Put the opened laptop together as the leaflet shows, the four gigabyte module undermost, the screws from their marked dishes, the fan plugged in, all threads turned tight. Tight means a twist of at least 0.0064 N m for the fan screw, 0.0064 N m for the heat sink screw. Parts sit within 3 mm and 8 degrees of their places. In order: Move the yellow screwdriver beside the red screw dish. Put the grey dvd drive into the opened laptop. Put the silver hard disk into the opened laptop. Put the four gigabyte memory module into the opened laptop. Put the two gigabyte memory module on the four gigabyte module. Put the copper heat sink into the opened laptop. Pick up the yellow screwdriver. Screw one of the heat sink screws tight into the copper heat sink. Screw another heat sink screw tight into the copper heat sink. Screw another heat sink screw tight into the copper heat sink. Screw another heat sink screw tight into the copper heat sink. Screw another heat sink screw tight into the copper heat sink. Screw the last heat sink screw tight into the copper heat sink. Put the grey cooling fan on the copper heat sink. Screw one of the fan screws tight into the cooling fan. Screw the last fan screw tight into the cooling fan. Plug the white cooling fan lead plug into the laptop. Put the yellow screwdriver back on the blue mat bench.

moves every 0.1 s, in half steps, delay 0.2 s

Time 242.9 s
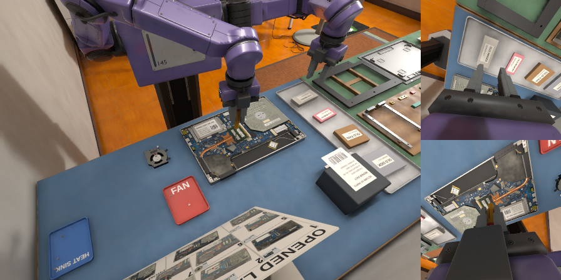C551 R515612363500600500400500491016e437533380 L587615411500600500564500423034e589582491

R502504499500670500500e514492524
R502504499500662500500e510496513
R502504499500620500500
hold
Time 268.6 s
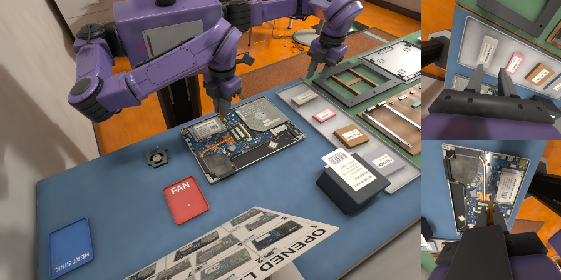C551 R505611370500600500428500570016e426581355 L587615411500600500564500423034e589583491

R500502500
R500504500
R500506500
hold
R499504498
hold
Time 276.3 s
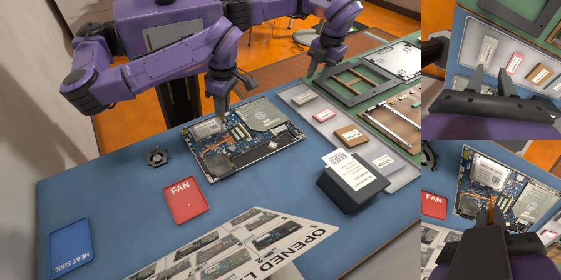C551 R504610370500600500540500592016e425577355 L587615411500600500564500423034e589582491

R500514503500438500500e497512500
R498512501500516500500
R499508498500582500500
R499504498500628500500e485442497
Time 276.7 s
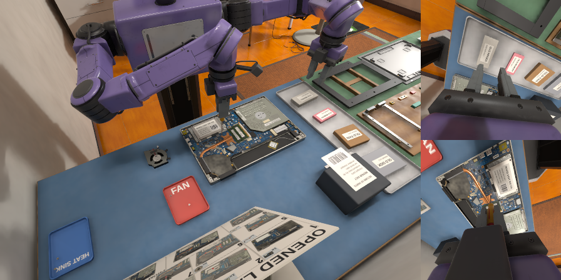C551 R505612370500600499471500596016e426583355 L587615411500600500564500423034e589582491

R499502496500650500500
R498502497500658500500e484430502
R498504497500660500500
R498504497500660500500e486432508
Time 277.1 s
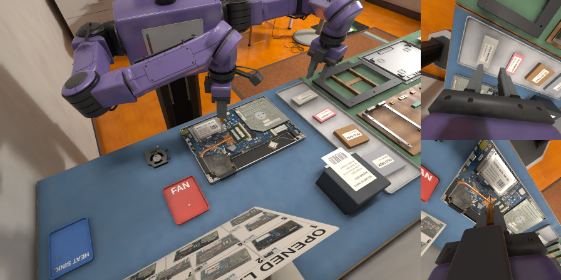C551 R505612370500600500521500598016e424576355 L587615411500600500564500423034e589582491

R496504498500660500500
R497504500500660500500e491434515
R497504500500660500500
R497504500500660503500e497432522
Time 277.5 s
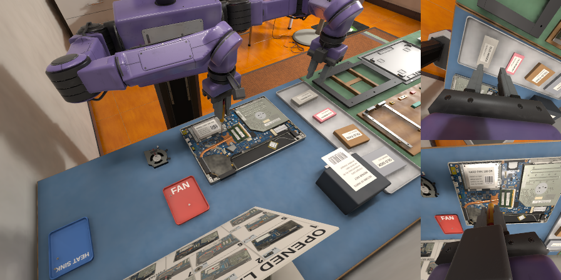C551 R504612370500600500587500549016e422565356 L587615411500600500564500423034e589582491

R497504500501660502500
R498504501501660502500e501430530
R498504501501660502500e503432533
R497504502500660503500
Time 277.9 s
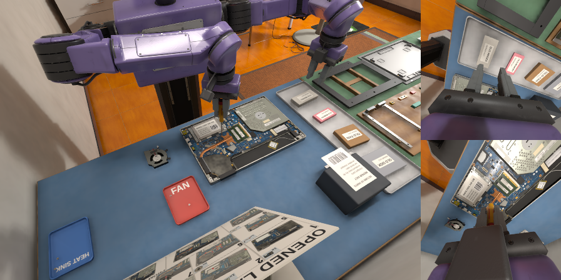C551 R504612370500600500595500468016e421554359 L587615411500600500564500423034e589582491

R497504502500660503500e508434542
R500504503498660501500
R500504503500660500500e513438549
R500504503500660500500
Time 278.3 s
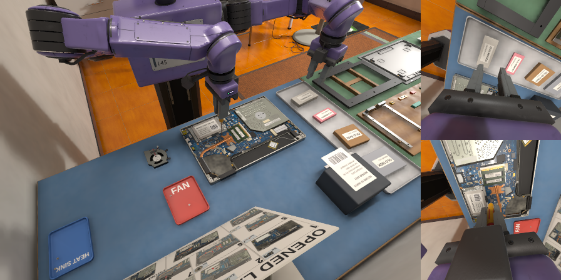C551 R504612370500600500538500408016e421543364 L587615411500600500564500423034e589582491

R500504503500660500500e519442556
R501504502500660500500
R501504502500660500500
R501504502500660500500e530450571
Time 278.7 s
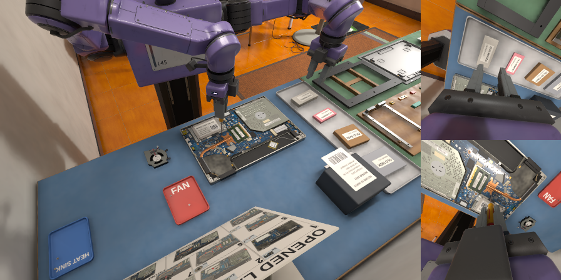C551 R504612370501600500456500410016e423533372 L587615411500600500564500423034e589582491

R503504500500660500500e530460563
R503504500500660500500
R503504500500660500500e535470567
R502504499500660500500
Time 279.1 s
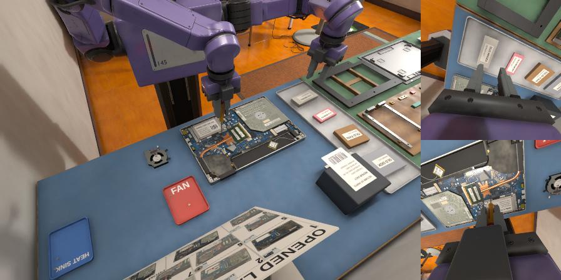C551 R504612370501600500404501473016e427525383 L587615411500600500564500423034e589582491

R502504499500660500500e531480559
R502504499500660500500e530484558
R502504499500652500500
R502504499498612501500
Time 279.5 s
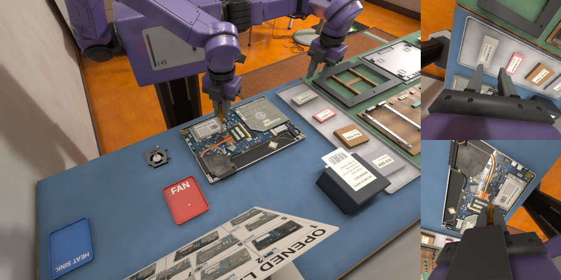C551 R504612370500600500416500554016e432521393 L587615411500600500564500423034e589582491

R500504500498568501500
hold
hold
hold
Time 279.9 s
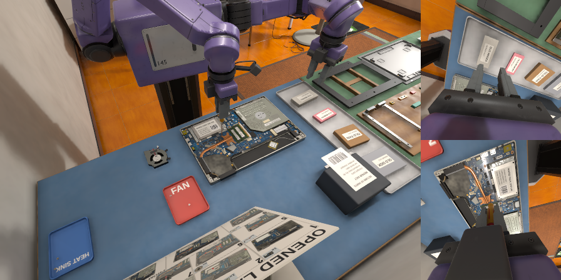C551 R505612370500600500468500595016e436519400 L587615411500600500564500423034e589582491

hold
R500504500500498500500
R500502500500490500500
R500494500500448500500e482504471
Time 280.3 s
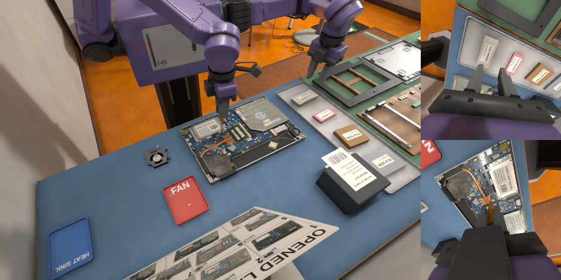C551 R505612370500600500473500596016e436519401 L587615411500600500564500423034e589582491

R498486501500400500500
R498484501500360500500
R496488501500340500500e458522421
R496494501500334500500e459530415
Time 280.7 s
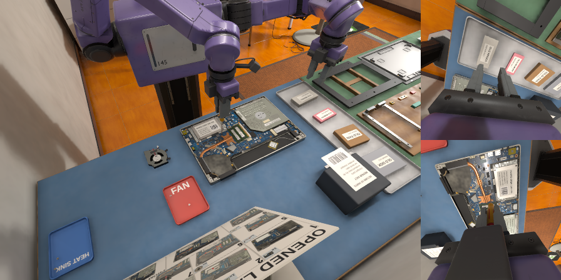C551 R505611370500600500446500584016e435520398 L587615411500600500564500423034e589582491

R497498500500332500500
R499500498500332500500e466546418
R499500498500332500500
R497500500500332500500e472558423
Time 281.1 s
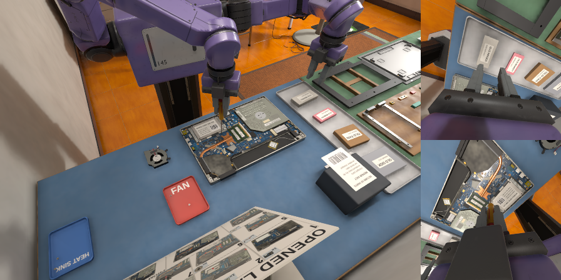C551 R504610370500600500401500513016e428523386 L587615411500600500564500423034e589582491

R497500500500332500500
R499500498500332500500e480566432
R498500497500330500500
R499500496500330500500e487572441
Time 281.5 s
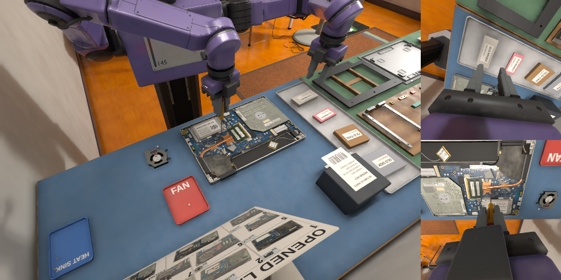C551 R504610370500600500428500431016e423531374 L587615411500600500564500423034e589582491

R499500496500330500500
R500500497500332500500e496576452
R500500497500332500500
R500500497500332500500e502578463
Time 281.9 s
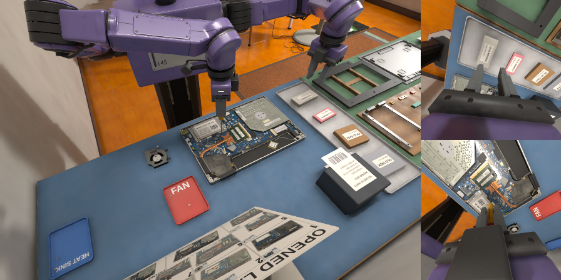C551 R504610370500600501510501400016e421542365 L587615411500600500564500423034e589582491

R500500497500330500500
R502500499500330500500e505578471
R502500499500332500500
R502500499500332500500e510576480
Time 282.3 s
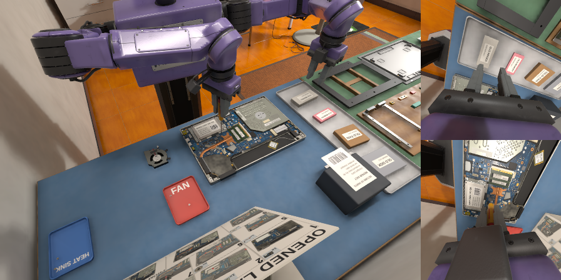C551 R504610370500600501584501445016e421553359 L587615411500600500564500423034e589582491

R503500500500332500500
R503500500500330500500e516582488
R503500500500330500500
R501500502500330500500e516582495
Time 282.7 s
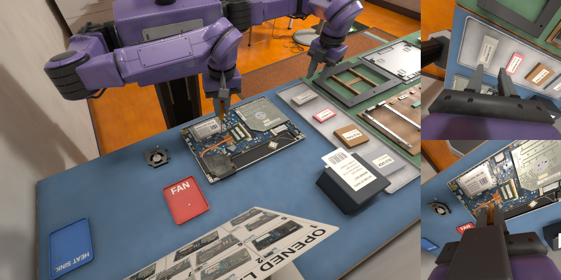C551 R504610370499600500595501531016e422564356 L587615411500600500564500423034e589582491

R501502502502332499500
R501504502502332499500
R501508502500340500500
R501512502500380500500
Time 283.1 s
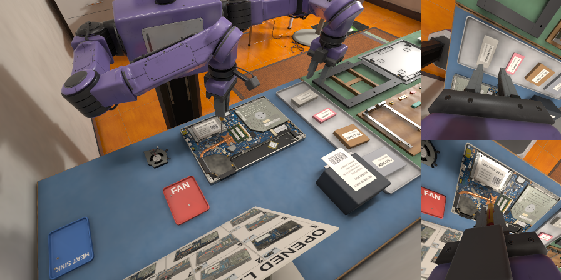C551 R504610370500600500535500594016e425576355 L587615411500600500564500423034e589582492

R501514502500436500500
R500512500500518500500
R500508500500588500500e488470494
R499504498500636500500e485446494
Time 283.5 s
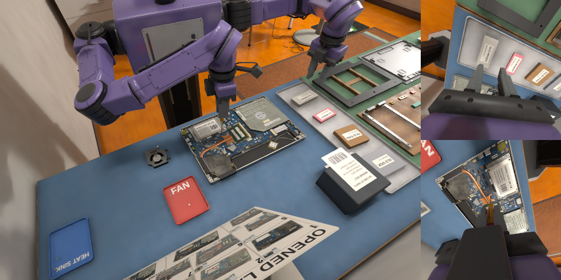C551 R505612370500600500476500597016e427585356 L587615411500600500564500423034e589582492

R498502497500660500500
R498502497500668500500e480430498
R498504497500670500500
R496504498498670501500e484428505
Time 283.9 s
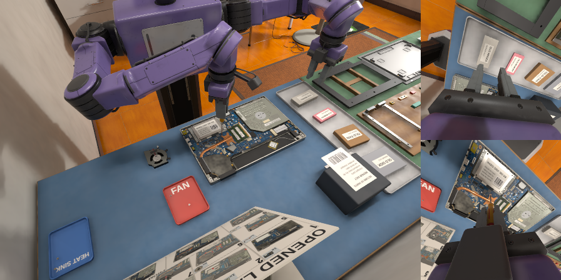C551 R505612370500600500540500592016e425579355 L587615411500600500564500423034e589582491

R497504500498670501500
R497504500498670501500e490426513
R497504500501670502500
R497504500501670502500e493428521
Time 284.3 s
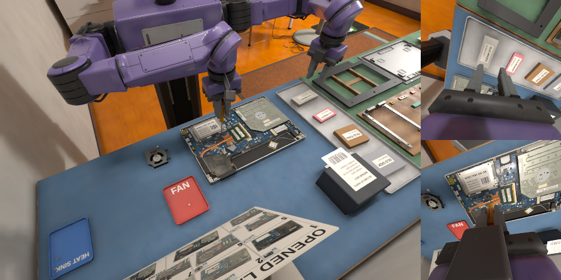C551 R504612370500600500597500526016e422567355 L587615411500600500564500423034e589582491

R497504500501670502500
R497504502500670500500e498428530
R497504502498670501500
R497504502500670500500e504430538
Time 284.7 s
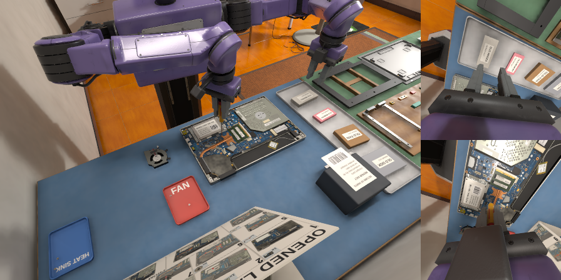C551 R504612370500600500580500440016e421556358 L587615411500600500564500423034e589582491

R498504501501670502500
R500504503501670502500e510432545
R500504503501670502500
R500504503500670500500e518434555
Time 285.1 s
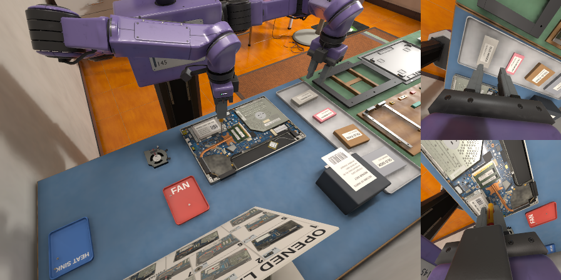C551 R504612370501600500504500400016e421544364 L587615411500600500564500423034e589583491

R501504502500670500500
R501504502500670500500e526440566
R501504502500670500500
R503504500501670502500e534448575
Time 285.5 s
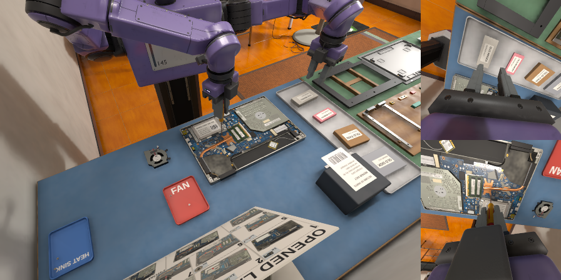C551 R504612370501600500424501435016e423534372 L587615411500600500564500423034e589582491

R503504500500670500500
R503504500500670500500e539460579
R502504499498670501500
R502504499498670501500
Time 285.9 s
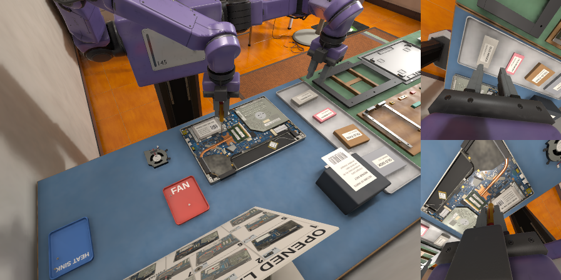C551 R504612370500600500402500519016e428525383 L587615411500600500564500423034e589582491

R502504499498662501500e541480577
R500504497498622501500
R499504498
hold
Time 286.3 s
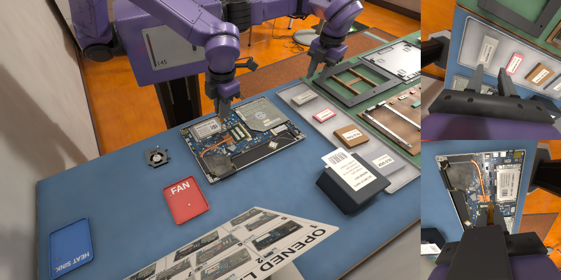C551 R505612370500600500452500588016e434520395 L587615411500600500564500423034e589582491

R499504498500510500500
hold
R500504500
R500502500498490501500
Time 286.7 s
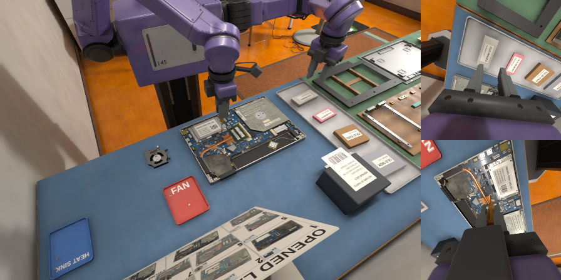C551 R505612370500600500472500596016e435520399 L587615411500600500564500423034e589582491

R498494501498448501500
R498486501500400500500
R497486502500360500500e460514437
R497488502500340500500e458522424
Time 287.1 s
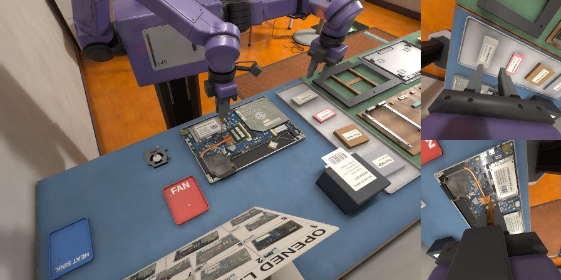C551 R505612370500600500462500592016e435520399 L587615411500600500564500423034e589582491

R497494502500334500500e458532418
R497498500500332500500
R499500498500332500500
R499500498500332500500e469552422
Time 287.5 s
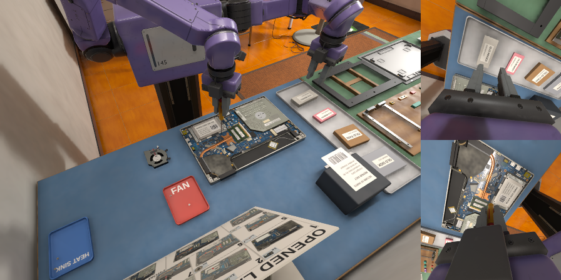C551 R504610371500600500406500534016e429522389 L587615411500600500564500423034e589582491

R497500500500332500500
R497500500501332502500e475564426
R498500497501332502500
R499500496500330500500e483570437
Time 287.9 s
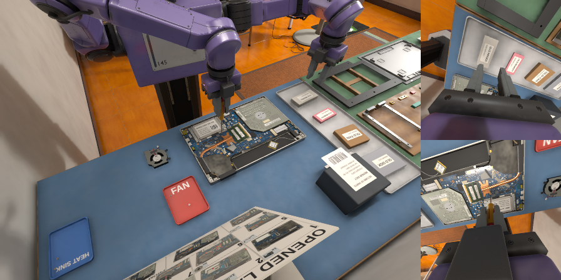C551 R504611371500600500414500448016e424529377 L587615411500600500564500423034e589582491

R499500496500330500500
R500500497500330500500e489574447
R499500498500332500500
R500500497500332500500e497578457
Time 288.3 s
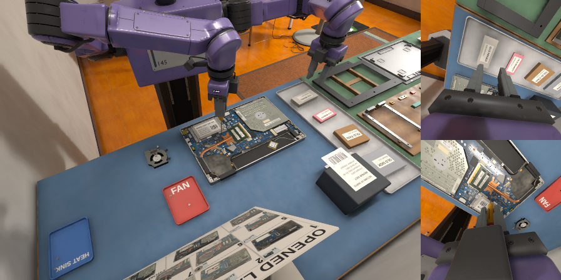C551 R504610370500600500487500401016e421540367 L587615411500600500564500423034e589582491

R500500497500332500500
R502500499500330500500e502578468
R502500499500330500500
R502500499500332500500e507576477
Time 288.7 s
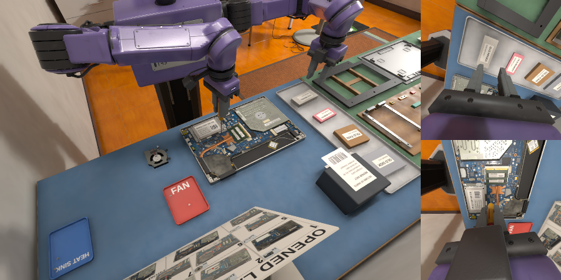C551 R504610370500600500569500428016e421551360 L587615411500600500564500423034e589582491

R502500499500332500500e511576481
R502500499500332500500
R503500500500330500500e517578489
R503500500500330500500
